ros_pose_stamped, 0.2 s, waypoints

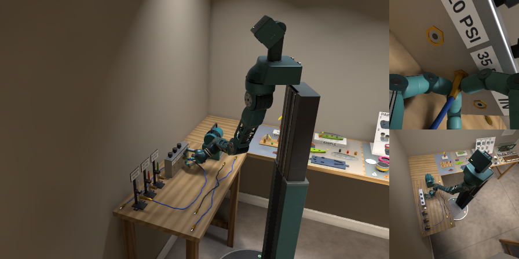R 414 -388 893, 82 -39 -41, -19 -87 45, 9, tips 0 -11 135, 16 9 134, -7 4 136. Base. Camera 419 1357 1930, -3 -90 -43, -100 3 1
pose: {position: {x: 0.4143, y: -0.3881, z: 0.8930}, orientation: {x: 0.838, y: 0.032, z: 0.482, w: 0.253}}
gripper: {position: 0.0086}
thumb: {thumb_x: 0.0000, thumb_y: -0.0109, thumb_z: 0.1355}
index: {index_x: 0.0160, index_y: 0.0092, index_z: 0.1335}
middle: {middle_x: -0.0074, middle_y: 0.0043, middle_z: 0.1357}
base: {forward: 0.0000, left: 0.0000, turn_left: 0.000}

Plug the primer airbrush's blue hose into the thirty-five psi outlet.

pose: {position: {x: 0.4130, y: -0.3866, z: 0.8927}, orientation: {x: 0.841, y: 0.033, z: 0.478, w: 0.251}}
gripper: {position: 0.0134}
thumb: {thumb_x: 0.0000, thumb_y: 0.0111, thumb_z: 0.1156}
index: {index_x: -0.0120, index_y: -0.0068, index_z: 0.1074}
middle: {middle_x: 0.0188, middle_y: -0.0108, middle_z: 0.1037}
